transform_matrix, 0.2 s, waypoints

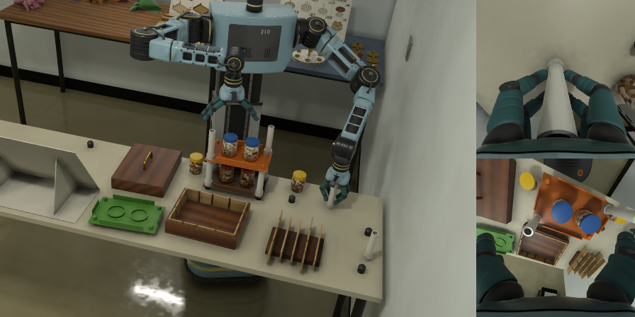R 383 -109 305, 0 0 -100, -2 100 0, 112, tips 19 -90 116, 19 90 116, -19 90 116, -19 -90 117. L 494 286 37, 0 0 -100, -55 -83 1, 20, tips 18 18 131, 19 -18 131, -19 -14 131, -19 15 131. Base. Camera 1979 -381 1247, -81 16 -56, 13 99 9
right matrix: -1.000 -0.023 0.003 0.383 -0.023 1.000 0.004 -0.109 -0.003 0.004 -1.000 0.305; gripper: 0.112; thumb: 0.019 -0.090 0.116; index: 0.019 0.090 0.116; middle: -0.019 0.090 0.116; ring: -0.019 -0.090 0.117
left matrix: 0.833 -0.553 -0.005 0.494 -0.553 -0.833 -0.004 0.286 -0.002 0.006 -1.000 0.037; gripper: 0.020; thumb: 0.018 0.018 0.131; index: 0.019 -0.018 0.131; middle: -0.019 -0.014 0.131; ring: -0.019 0.015 0.131
base: 0.000 0.000 0.000

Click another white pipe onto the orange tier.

right matrix: -1.000 -0.023 0.003 0.383 -0.023 1.000 0.005 -0.109 -0.003 0.005 -1.000 0.305; thumb: 0.019 -0.089 0.117; index: 0.019 0.090 0.117; middle: -0.019 0.090 0.117; ring: -0.019 -0.090 0.116
left gripper: 0.002; thumb: 0.018 0.007 0.128; index: 0.019 -0.002 0.125; middle: -0.019 -0.002 0.126; ring: -0.019 0.004 0.126
